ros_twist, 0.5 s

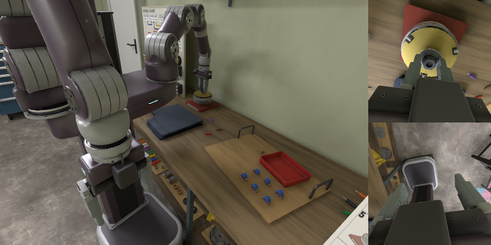R 375 -170 236, 0 0 -100, 0 -100 0, 94. L -111 646 123, 0 0 -100, 100 -9 0, 33. Base. Camera 627 -252 555, -61 60 -51, 70 72 1

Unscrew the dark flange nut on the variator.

right_twist: {linear: {x: 0.000, y: 0.000, z: 0.000}, angular: {x: 0.00, y: 0.00, z: 0.00}}
right_gripper: {position: 0.094}
left_twist: {linear: {x: 0.000, y: 0.000, z: 0.000}, angular: {x: 0.00, y: -0.01, z: -1.91}}
left_gripper: {position: 0.033}
cmd_vel: {linear: {x: 0.000, y: 0.000}, angular: {z: 0.000}}
